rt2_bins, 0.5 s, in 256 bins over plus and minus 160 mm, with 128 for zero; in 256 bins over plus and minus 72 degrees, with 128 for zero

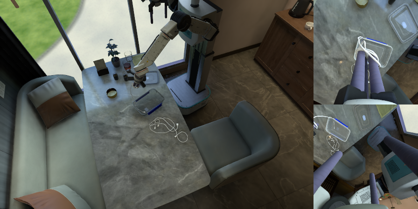R 426 36 1432, 0 0 -100, 0 -100 0, 116. L 749 235 1085, 14 -32 -94, -79 -61 10, 12. Camera 1035 1133 2218, -25 -49 -84, -86 51 -5

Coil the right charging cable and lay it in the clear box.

0 128 128 128 128 128 128 0 98 122 80 138 132 24 236
